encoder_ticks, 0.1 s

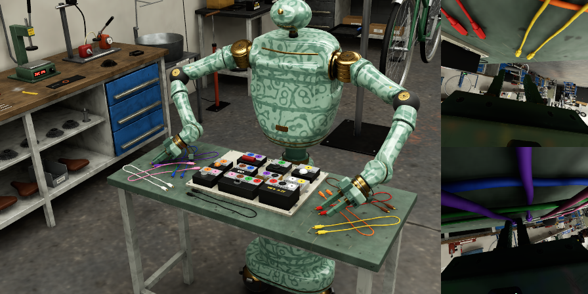R joints 62 61 -105 103 31 -93 -26, 462 -458 875, 57 -59 -56, 72 69 0, 11. L joints 75 65 -107 74 -16 35 -111, 552 376 933, 57 -60 -56, 72 69 0, 40. Torso joints 395. Base. Camera 1938 888 1877, -75 -51 -43, -54 84 -5
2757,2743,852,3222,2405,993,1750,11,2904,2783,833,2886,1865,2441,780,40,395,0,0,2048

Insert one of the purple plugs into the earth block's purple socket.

2759,2742,852,3220,2404,1002,1746,0,2902,2779,834,2882,1867,2441,779,22,395,0,0,2048
